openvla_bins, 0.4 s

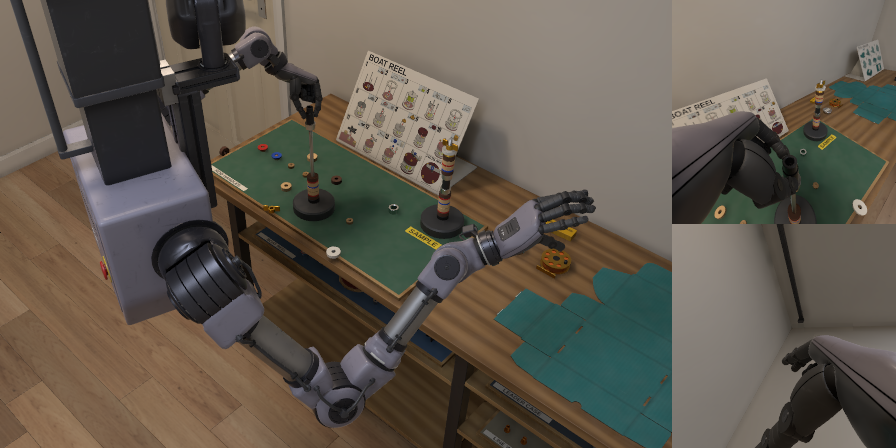R 421 -2 1324, 98 7 18, 17 -74 -65, 96, tips 15 -12 123, 26 105 124, 5 106 125, -16 106 122, -40 102 103. L -69 -289 1918, 16 96 23, -90 24 -36, 6, tips 15 -32 124, 22 -60 126, 5 -45 63, -12 -43 56, -28 -41 51. Base. Camera 1369, -1 -75 -66

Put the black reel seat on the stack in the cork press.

128 128 128 128 128 128 255 128 128 128 128 128 128 128 128 128 128 128 128 128 128 128 129 151 148 128 128 128 0 128 128 128 128 128 128 128 128 128 128 128 128 128 128 128 128 128 128
